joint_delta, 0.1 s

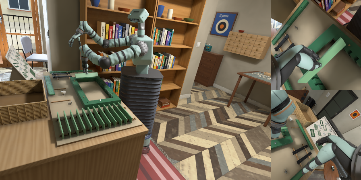R joints 77 17 -17 71 84 -113 32, 614 -25 301, 0 0 -100, 70 72 0, 81, tips 13 -10 103, 18 89 104, 3 90 105. L joints 64 37 -51 88 107 -123 39, 487 148 106, -28 54 -79, -42 68 61, 1, tips 13 -32 104, 20 -46 106, 4 -46 105. Torso joints 255. Base. Camera 275 1520 600, -15 -90 -40, -99 11 13

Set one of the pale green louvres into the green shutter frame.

R500500500501501499502500t500500500i500500500m500500500 L540413479384491495438499t501486495i498508497m500508496 B500500500
